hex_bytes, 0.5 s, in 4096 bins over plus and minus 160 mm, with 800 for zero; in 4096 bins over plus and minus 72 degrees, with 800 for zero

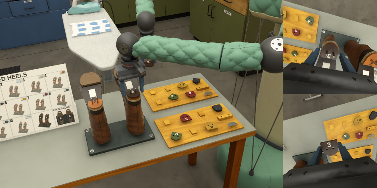R -7 654 1230, 1 100 0, 96 -1 29, 52. L -78 636 949, 0 100 0, -95 0 -30, 66. Base. Camera 886, -4 57 82, 100 7 0

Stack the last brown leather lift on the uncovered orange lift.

60829F25A800800800A0387D63B59F7F87F980E677800800800
